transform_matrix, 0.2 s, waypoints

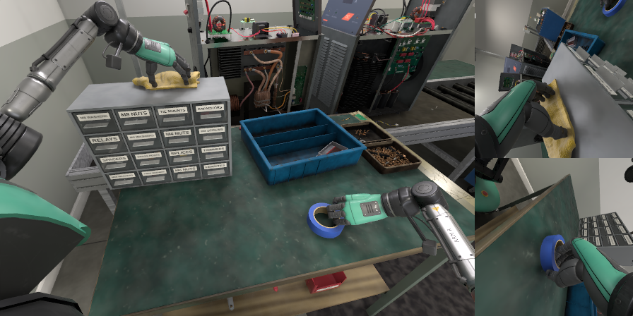R 557 -61 22, 42 34 -84, -61 79 2, 11, tips 16 35 124, 22 60 126, 4 61 126, -12 66 121, -28 56 109. L 572 516 326, 38 25 -89, -61 79 -4, 78, tips 14 -1 125, 21 -95 126, 4 -95 125, -13 -92 122, -28 -94 108. Camera 77 37 581, 68 34 -65, 45 -89 0
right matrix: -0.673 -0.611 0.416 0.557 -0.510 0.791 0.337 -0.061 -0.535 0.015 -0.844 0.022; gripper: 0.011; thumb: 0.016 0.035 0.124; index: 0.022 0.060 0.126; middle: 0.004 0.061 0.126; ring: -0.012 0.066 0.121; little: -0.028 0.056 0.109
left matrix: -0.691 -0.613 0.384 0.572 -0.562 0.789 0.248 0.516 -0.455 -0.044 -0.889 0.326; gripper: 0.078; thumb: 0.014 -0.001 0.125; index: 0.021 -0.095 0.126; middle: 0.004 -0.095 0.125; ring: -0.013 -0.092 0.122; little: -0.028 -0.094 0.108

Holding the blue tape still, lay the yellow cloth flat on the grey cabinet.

right matrix: -0.674 -0.612 0.414 0.558 -0.512 0.791 0.335 -0.061 -0.532 0.014 -0.846 0.022; gripper: 0.000; thumb: 0.017 0.063 0.112; index: 0.020 0.043 0.120; middle: 0.004 0.052 0.122; ring: -0.013 0.065 0.121; little: -0.028 0.057 0.109
left matrix: -0.689 -0.615 0.383 0.588 -0.565 0.787 0.249 0.528 -0.455 -0.045 -0.890 0.321; gripper: 0.072; thumb: 0.015 -0.005 0.125; index: 0.021 -0.092 0.126; middle: 0.004 -0.093 0.125; ring: -0.013 -0.090 0.122; little: -0.028 -0.092 0.108
